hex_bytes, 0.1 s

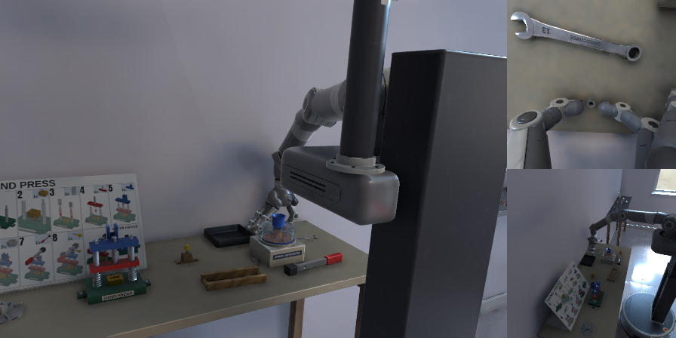R 128 550 1491, 0 100 0, -88 0 -47, 23, tips 0 -24 158, 30 125 157, 0 22 160, -30 125 157. Base. Camera 558, 1 20 98, 100 -5 0

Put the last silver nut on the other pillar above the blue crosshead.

7FB804826800800800D92800800800800800800800800800800800800800800800
